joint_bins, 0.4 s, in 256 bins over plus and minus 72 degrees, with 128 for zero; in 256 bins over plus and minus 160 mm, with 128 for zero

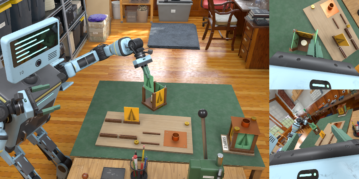R joints 96 50 -13 134 -88 60 42, 405 -138 415, 48 87 -7, 81 -47 -35, 110. L joints 135 74 -82 86 -81 80 -10, 575 480 230, 52 -23 -83, -41 -91 0, 2. Torso joints 371. Base. Camera 1130 -783 1028, -39 75 -54, 89 45 -2

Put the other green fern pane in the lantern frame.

128 128 128 128 128 128 128 255 125 126 130 126 126 131 128 0 129 128 128 128
